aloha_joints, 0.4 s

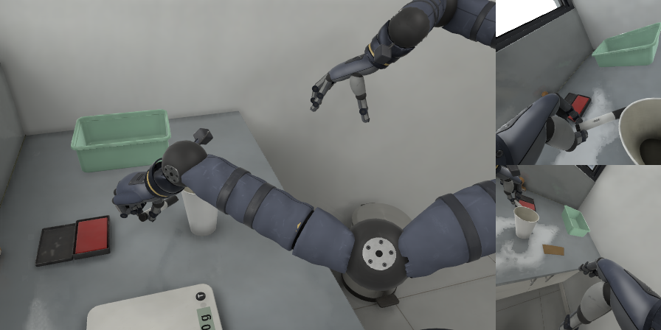R joints 98 19 -87 109 -117 93 -91, 504 11 1082, 0 0 -100, 100 0 0, 96, tips 15 -12 123, 21 106 124, 4 106 125, -13 107 122, -28 104 102. L joints 59 35 -33 53 46 -57 12, 758 391 957, 15 -12 -98, -98 -15 -13, 5, tips 16 -32 125, 16 -59 126, 7 -45 63, -10 -42 56, -22 -42 51. Torso joints 710. Camera 278 830 1486, 41 -72 -55, -87 -49 1
[1.037, 0.605, -0.570, 0.930, 0.802, -0.986, 0.205, 0.05, 0.016, -0.032, 0.125, 0.016, -0.059, 0.126, 0.007, -0.045, 0.063, -0.010, -0.042, 0.056, -0.022, -0.042, 0.051, 1.718, 0.331, -1.513, 1.910, -2.050, 1.623, -1.589, 1.00, 0.015, -0.012, 0.123, 0.021, 0.106, 0.124, 0.004, 0.106, 0.125, -0.013, 0.107, 0.122, -0.028, 0.104, 0.102, 0.710]

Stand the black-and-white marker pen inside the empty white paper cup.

[1.064, 0.622, -0.602, 0.987, 0.760, -1.017, 0.168, 0.00, 0.017, -0.043, 0.122, 0.017, -0.048, 0.122, 0.007, -0.045, 0.063, -0.011, -0.043, 0.056, -0.022, -0.042, 0.051, 1.718, 0.332, -1.513, 1.912, -2.050, 1.623, -1.588, 1.00, 0.015, -0.012, 0.123, 0.021, 0.106, 0.124, 0.004, 0.106, 0.125, -0.013, 0.107, 0.122, -0.028, 0.104, 0.102, 0.710]
